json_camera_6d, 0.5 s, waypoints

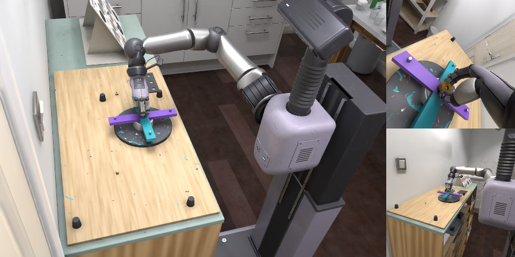R -167 -62 1248, -8 74 67, 23 67 -71, 21, tips 13 23 104, 20 57 105, 6 57 105, -8 36 47. Base. Camera 898, 9 -73 -67
{"arm": {"position": [-0.167, -0.062, 1.248], "rotation": [0.970, -0.095, 0.225, 0.230, 0.666, -0.710], "gripper": 0.021, "thumb": [0.013, 0.023, 0.104], "index": [0.020, 0.057, 0.105], "middle": [0.006, 0.057, 0.105], "ring": [-0.008, 0.036, 0.047]}, "base": [0.000, 0.000, 0.000]}

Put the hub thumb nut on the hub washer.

{"arm": {"position": [-0.167, -0.061, 1.247], "rotation": [0.567, 0.589, -0.575, -0.816, 0.310, -0.487], "gripper": 0.007, "thumb": [0.016, 0.046, 0.096], "index": [0.019, 0.047, 0.102], "middle": [0.005, 0.044, 0.100], "ring": [-0.008, 0.036, 0.047]}, "base": [0.000, 0.000, 0.000]}
